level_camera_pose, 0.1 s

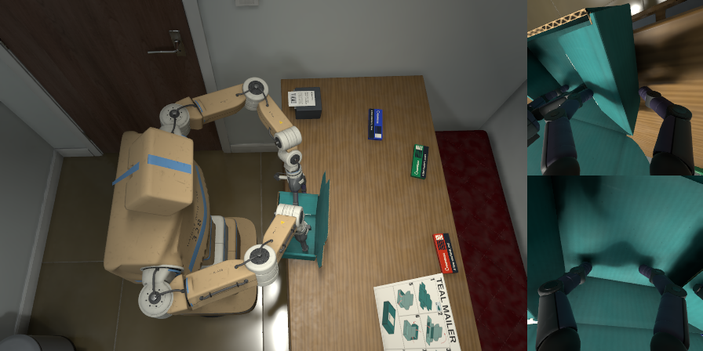R 121 1482 377, 23 97 3, -10 -1 99, 70, tips 0 -43 146, 0 44 146. L 112 1453 509, 22 88 -43, 30 36 88, 68, tips 0 44 146, 0 -41 146. Base. Camera 1501, -2 92 39, 100 3 0
R530871344523597503490499599070t500500500i500500500 L528863377522588457530536588068t500500500i500500500 B500500500

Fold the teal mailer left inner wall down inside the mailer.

R530874344522597501490501599089t500501500i500519501 L528866378525594476522519596056t500494500i500508500
